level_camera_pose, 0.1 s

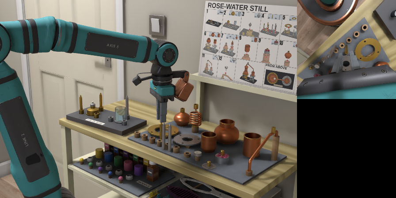R 45 493 1384, 0 100 0, -33 0 94, 22. Camera 598, 0 29 96, 100 0 0
R511623596500600500467500594022

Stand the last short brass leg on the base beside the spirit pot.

R511629596
